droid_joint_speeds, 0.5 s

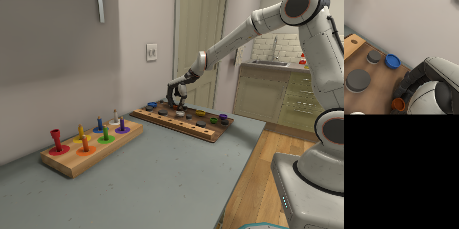R joints 37 25 98 19 23 -39, 639 -371 883, 3 -1 -100, 91 -41 4, 22, tips 21 43 176, 34 87 178, 9 87 178, -14 57 92, -30 56 83. Torso joints 441. Base. Camera 405 593 1248, 24 -89 -39, -96 -27 3

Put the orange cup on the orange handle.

[-0.14, -0.15, 0.01, -0.34, 0.14, 0.35, 0.95, 0.000, 0.004, -0.001, -0.002, -0.002, -0.001, 0.000, 0.000, 0.000, -0.002, 0.002, -0.011, 0.000, 0.004, -0.009, 0.000, 0.000, 0.000, 0.000]
